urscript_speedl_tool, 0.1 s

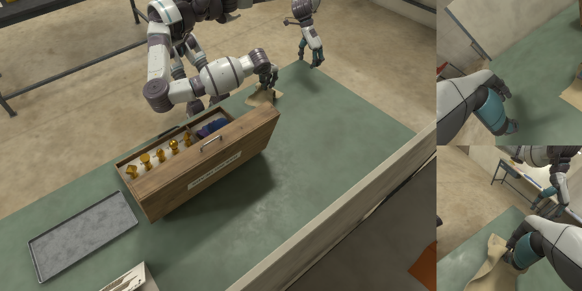R 206 978 1120, 1 100 0, 68 0 73, 0, tips 22 48 153, 29 68 154, 6 65 154. L 420 924 1240, -1 100 1, -59 -1 81, 60, tips 21 -18 153, 30 -98 155, 6 -99 155. Base. Camera 1056, -3 79 61, 100 4 0

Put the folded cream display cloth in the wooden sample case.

speedl(in_tool([0.003, 0.000, -0.091, 0.00, -0.01, 0.09]), a=5) # right
rq_move(255) # right
set_thumb([0.000, 0.000, 0.000]) # right
set_index([0.000, 0.000, 0.000]) # right
set_middle([0.000, 0.000, 0.000]) # right
speedl(in_tool([0.000, 0.000, 0.000, 0.00, 0.00, 0.00]), a=5) # left
rq_move(126) # left
set_thumb([0.000, 0.000, 0.000]) # left
set_index([0.000, 0.000, 0.000]) # left
set_middle([0.000, 0.000, 0.000]) # left
set_base([0.000, 0.000, 0.00])
